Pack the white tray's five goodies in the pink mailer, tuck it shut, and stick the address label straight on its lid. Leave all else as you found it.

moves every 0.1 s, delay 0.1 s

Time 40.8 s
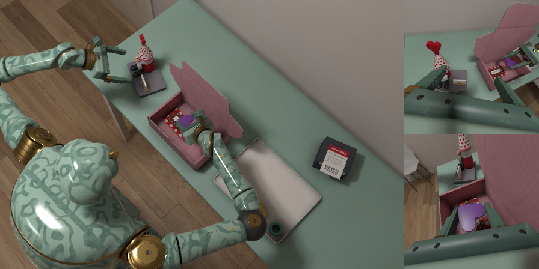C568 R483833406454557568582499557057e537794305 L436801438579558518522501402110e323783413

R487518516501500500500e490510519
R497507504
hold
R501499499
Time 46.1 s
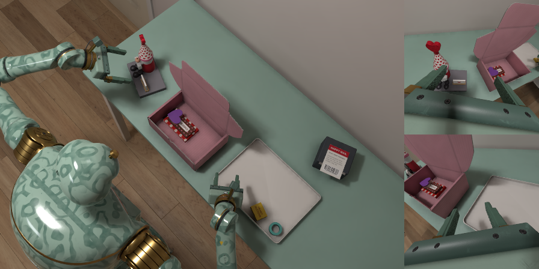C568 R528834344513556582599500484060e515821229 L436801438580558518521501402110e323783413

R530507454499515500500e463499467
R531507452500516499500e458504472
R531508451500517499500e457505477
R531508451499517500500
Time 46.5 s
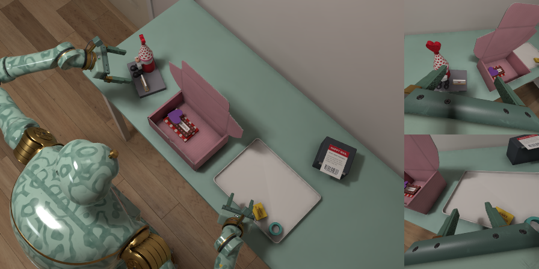C568 R541837324531556577593500463060e498822216 L436801438580558518521501402110e323783413

R530507452499516500500
R530507452500516500500 L500500500
R530508451500516500500
R528507455499515500500
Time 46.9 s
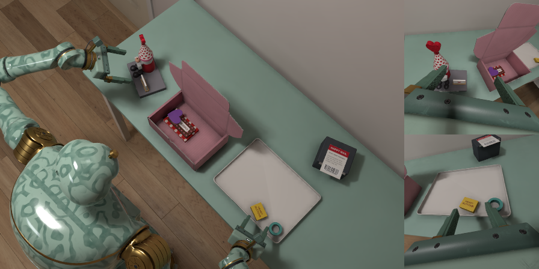C568 R554839304548556568582500442060e484824211 L436801438580558518521501402110e323784413

R517504471499510500500
R506502489
R501501497
hold
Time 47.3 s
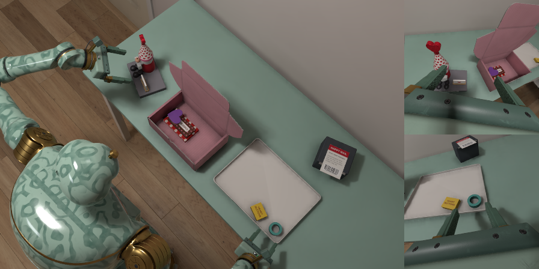C568 R559841297553556563577500436060e480824210 L436801438580558518521501402110e323784413

R502502501500501500497
R512512508500505500500
R523522514500508500497
R525526518500506500500
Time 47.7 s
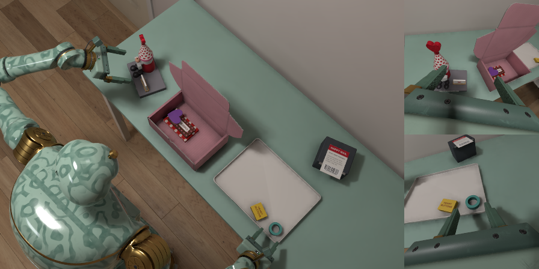C568 R564846300557556560572500431055e484828214 L436801438580558518522501402110e323784413

R521525519
R515519514
R509513509
R504513504
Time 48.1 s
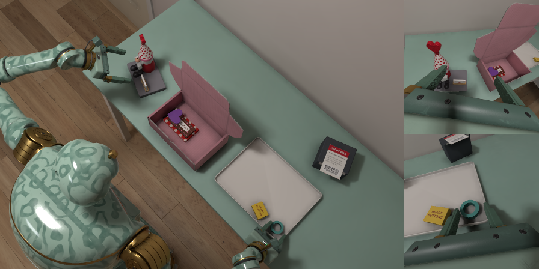C568 R571852306560555558571498429055e490833221 L435801438580558518521501402110e323784413

R502512502500500503497
R501512501
R500512501501500504497
hold
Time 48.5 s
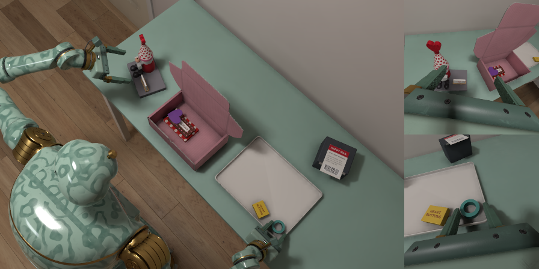C568 R571852306561554558570496429050e490834221 L436801438580558518521501402110e323784413

R500511502501500505497
hold
R499512502501500505497
hold
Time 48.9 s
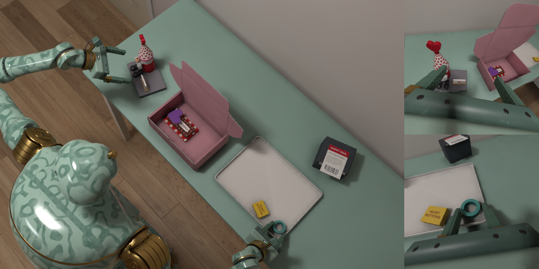C568 R571852306562553558570496429045e490834221 L436801438580558518521501402110e323784413

R499512502501499505497
hold
R499512502500500505497
hold
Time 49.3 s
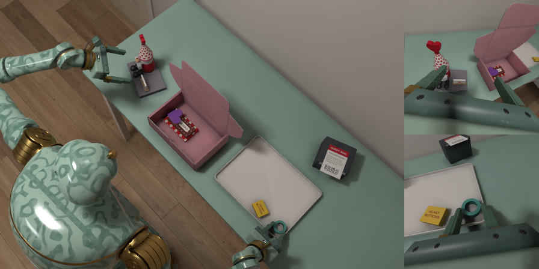C568 R572852306562553558570496429041e490834222 L436801438580558518521501402110e323784413

R498512502501499506497
hold
R499512501500500505497
R499512501500500505500
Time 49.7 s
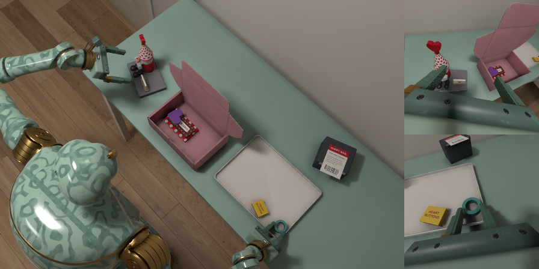C568 R571854307560555558570498429035e490834222 L436801438580558518522501402110e323784413

R500504500501500503497
R499504499500500502500
R500504499500500502497
hold
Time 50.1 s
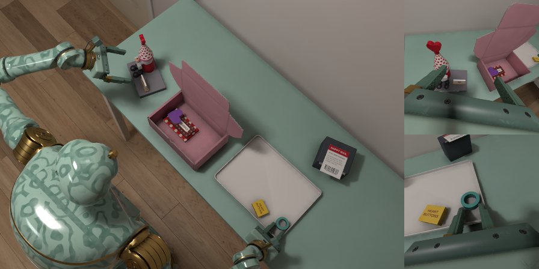C568 R571854307560555559570499429029e490834222 L436801438580558518521501402110e323784413

R500504500499500501497
hold
R499504499500500502497
hold
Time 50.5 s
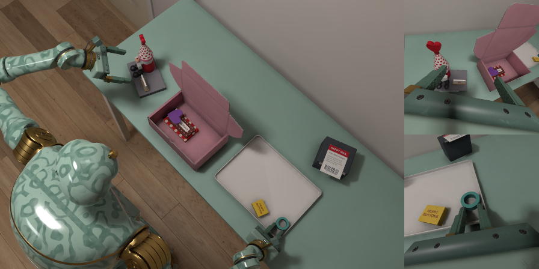C568 R571854307560555559570499429023e490834222 L436801438580558518521501402110e323784413

R500504499499500501497
hold
R500504500500500501497
hold
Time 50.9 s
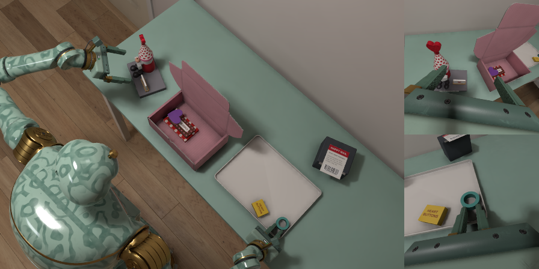C568 R571854307560555559570499429017e490834222 L436801438580558518521501402110e323784413

R500504499499500502497
hold
R500504499500500501497
hold
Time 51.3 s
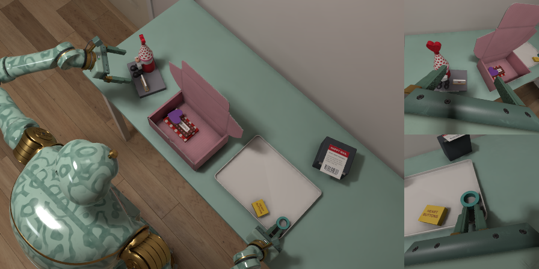C568 R571854307560555559570499429011e490834222 L436801438580558518521501402110e323784413

R499504500499500501497
hold
R500504499499500501497
R500504499
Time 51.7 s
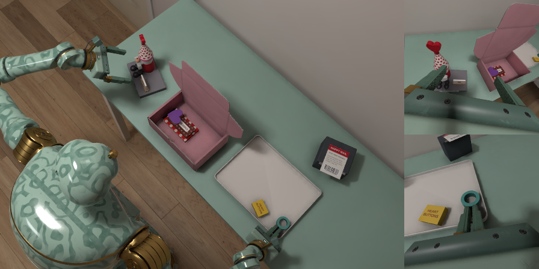C568 R571854307560555558570499429000e490834222 L436801438580558518521501402110e323784413

R499500500
R497484503500498502500
R493466509500496501500
R481468522500491500500e519483495
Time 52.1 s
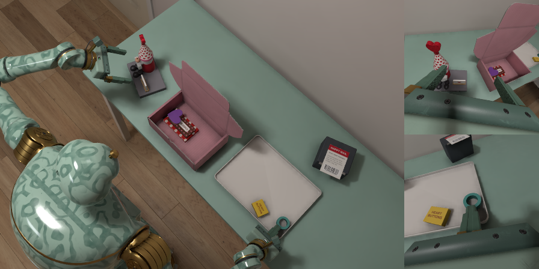C568 R570847309557556560572500431000e493831220 L436801438580558518521501402110e323784413

R471479534500486500500
R467487540500485500500
R466489541501485500500
R465490541501485500500
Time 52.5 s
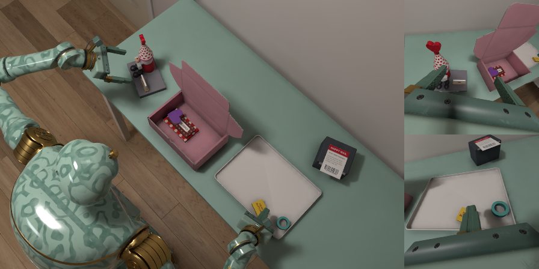C568 R556840325544556570585499447000e502827222 L436801438579558518522501402110e323784413

R464490542500484500500
R464489542500484500500
R465489541501484500500
R465489541501484500500
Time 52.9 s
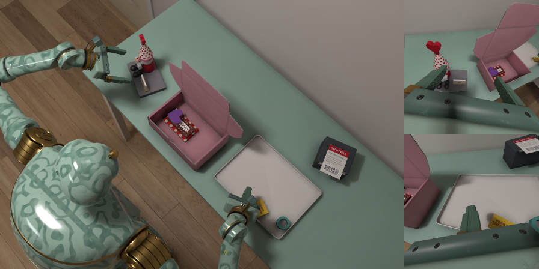C568 R540836342527556578595499468000e513826230 L436801438579558518522501402110e323784413

R464489541501484501500
R463489541501484501500
R463490541500485500500
R463491541500484500500
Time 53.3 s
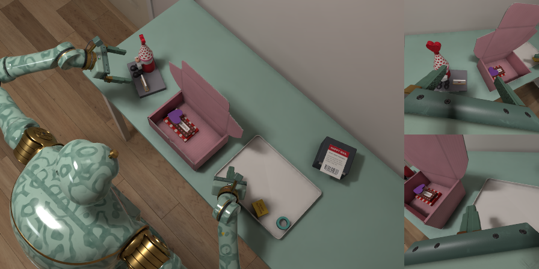C568 R525832359509556582599499490000e522828247 L436801438579558518522501402110e323784413

R463492541501484500500
R464494541501485500500
R463496541501485500500
R463497541501484500500
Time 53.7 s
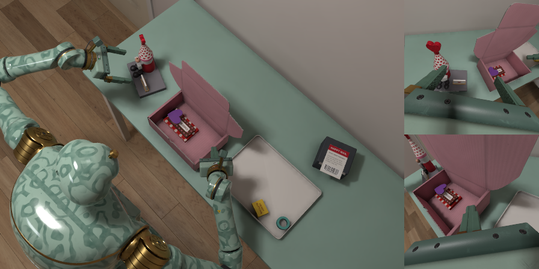C568 R509830377490556582599499512000e525832268 L436801438579558518522501402110e323784413

R464497540500484500500
R464498540500485500500
R463499540501485500500
R463499539501484500500e488500546
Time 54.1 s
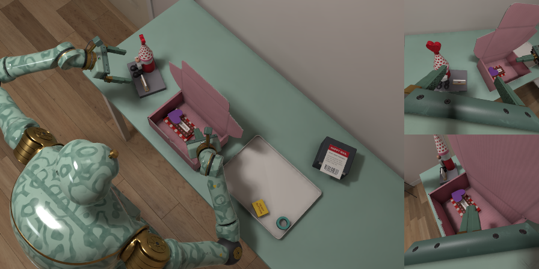C568 R493829394472556578594499534000e524832288 L436801438579558518522501402110e323784413

R464501538501485500500
R465510536501489500500
R468516531500494500500
R480511519
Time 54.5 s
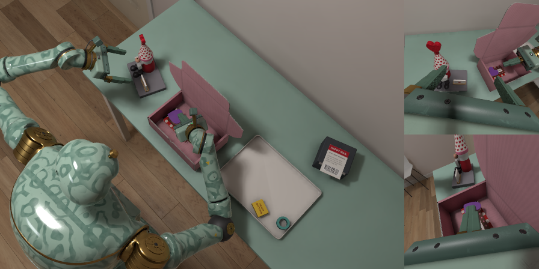C568 R479833409460556572587499549000e517832305 L436801438579558518522501402110e323784413

hold
hold
hold
R513491486500499500540
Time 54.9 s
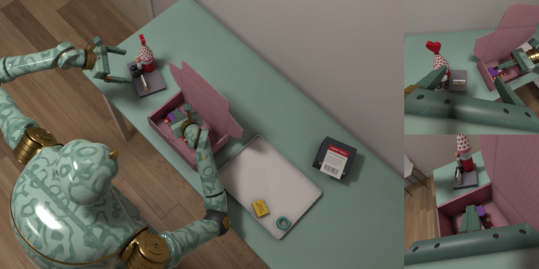C568 R477834411460556572587499550000e516832307 L436801438580558518521501402110e323783413

R528484471499499500540
R536488463499499499540
R538496461498498499529e520494463
R538500461497498499500
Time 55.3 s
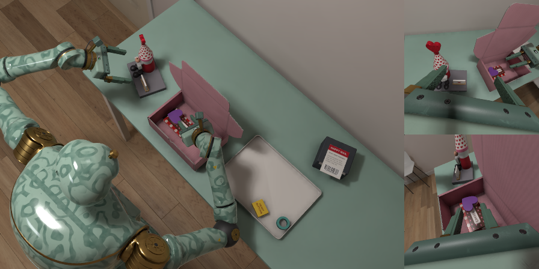C568 R491830396459558570586499551060e525829293 L436801438580558518521501402110e323784413

R538500461498498499500
R539499460498498498500
R539500459497498498500
R539501460497498499500
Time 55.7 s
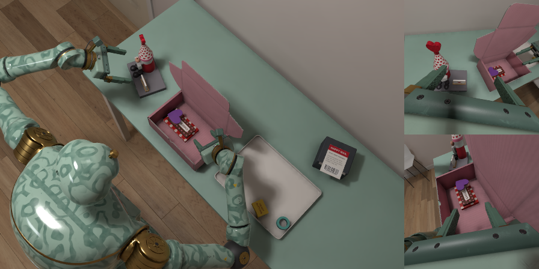C568 R508830379459562567585498553060e531824276 L436801438580558518521501402110e323784413

R538502460498498499500
R538502460498498498500e503486465
R538503460497498499500
R538503460497498499500
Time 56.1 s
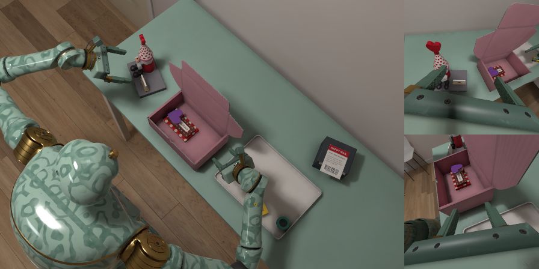C568 R525831362458565564583499556060e533817260 L436801438580558518521501402110e323783413

R538503460498498498500
R538504460498498498500
R538504461497498499500
R538503461497498499500
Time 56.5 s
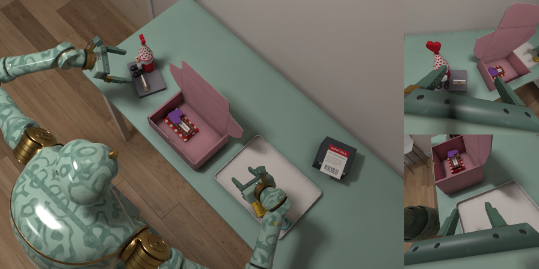C568 R542833345458568560581499558060e534809248 L436801438580558518521501402110e323783413

R537503461497498498500
R537504460497498498500
R538504460497498498500
R537503461497498499500
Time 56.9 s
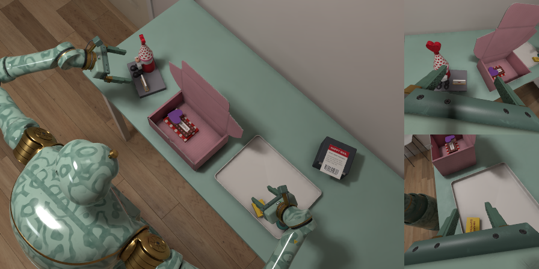C568 R558834328458571557580499561060e534802243 L436801438580558518521501402110e323783413

R537504460497498499500
R537504460497498498500
R537504461497498498500
R537504462497498498500
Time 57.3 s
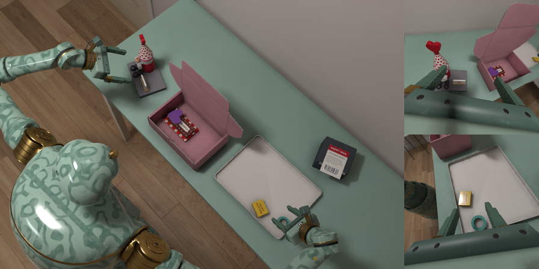C568 R575836311458573553578500563060e536798245 L436801438580558518521501402110e323783413

R535504464497498498500
R521502478
hold
hold
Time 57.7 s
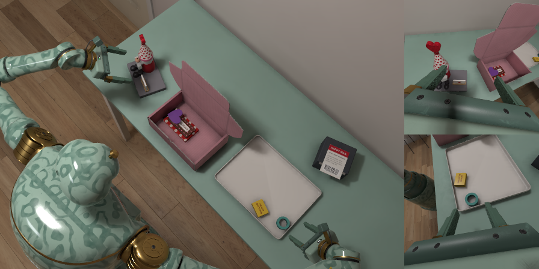C568 R585837301458575551577500564060e539795251 L436801438580558518521501402110e323783413

hold
hold
hold
R493511507
R487522514
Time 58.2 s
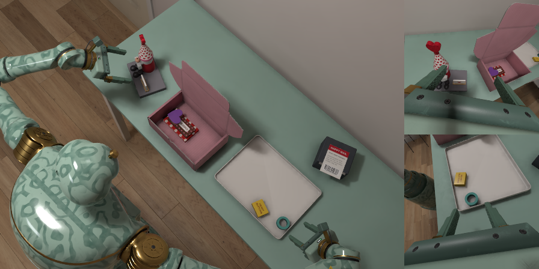C568 R585837302458575551577500564060e539797251 L436801438580558518521501402110e323783413

R485526516
R485525516
R486522514
R489519512
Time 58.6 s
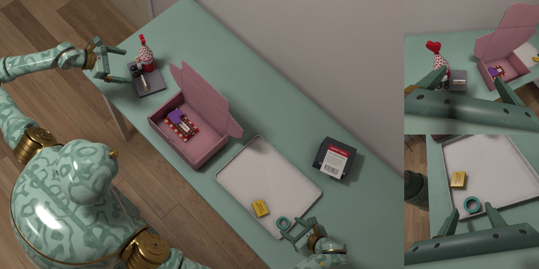C568 R578849309458575550577500564060e536802249 L436801438580558518521501402110e323783413

R493515508
R495512505
R497506503
hold
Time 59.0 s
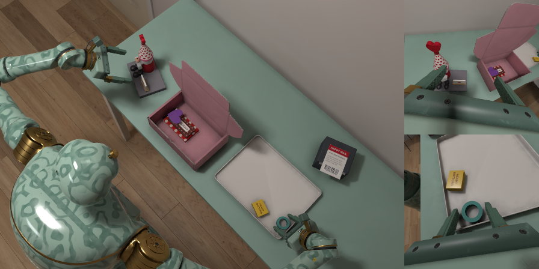C568 R575855312458575551577500564060e536805249 L436801438580558518521501402110e323783413

hold
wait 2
R499501500500500501497
hold
hold
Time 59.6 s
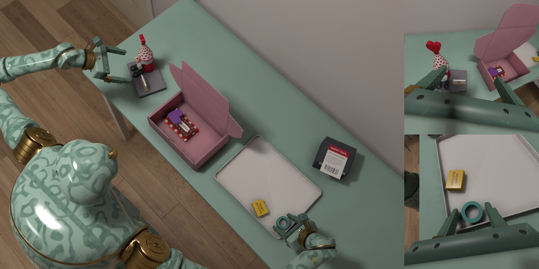C568 R575855312458575551577499564057e536805249 L436801438580558518521501402110e323783413

R499501500499500500497
hold
R499501500499500500497
hold
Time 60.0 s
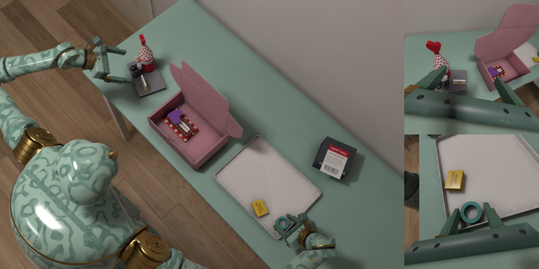C568 R575855312459576551577499564051e536805249 L436801438580558518521501402110e323783413

R499501499500499501497
hold
R500501500500500500497
hold
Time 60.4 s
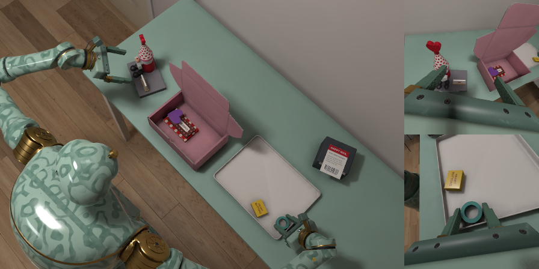C568 R575855312458575551577499564045e536805249 L436801438580558518521501402110e323783413

R499501499499500500497
hold
hold
R498490502e500501499
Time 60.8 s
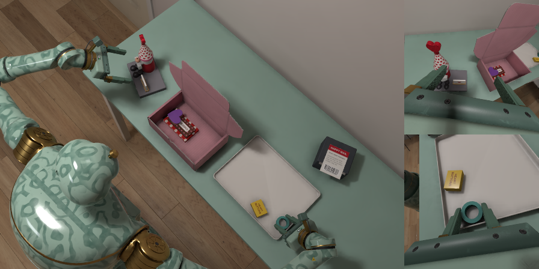C568 R575855312459576551577499564044e536805248 L436801438580558518521501402110e323783413

R494471506
R485464514500501500500
R474473526
R467485534500502501500
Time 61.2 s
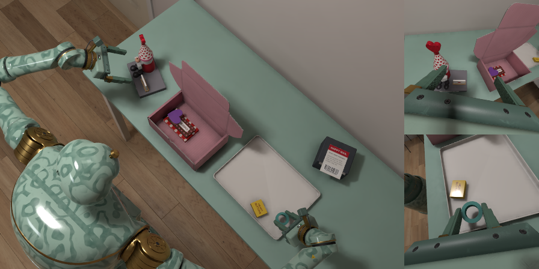C568 R570844317459576551577499563044e535803245 L436801438580558518521501402110e323784413

R465489537
R464489537501502500500
R464490537501502500500
R464490537501502500500
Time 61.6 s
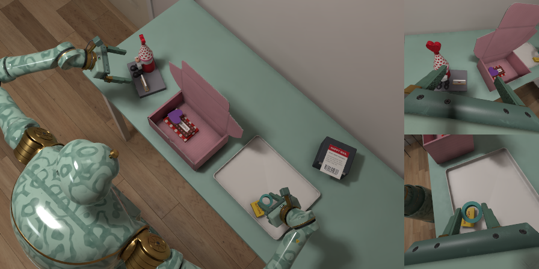C568 R554839333460576552579500561044e535806246 L436801438580558518521501402110e323784413

R464489538501502500500
R464489538500502500500
R464490537500502500500
R463490537501502500500e501516529
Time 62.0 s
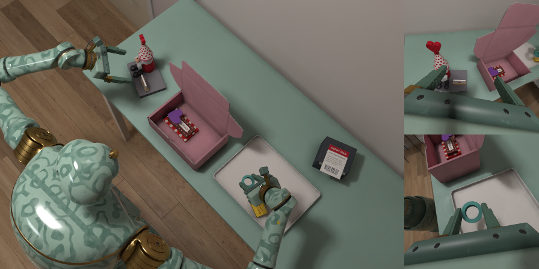C568 R538835349462576553581499559044e536811255 L436801438579558518522501402110e323784413

R464490537501502500500
R464491537500502501500
R464492537500502500500
R463493538501502500500
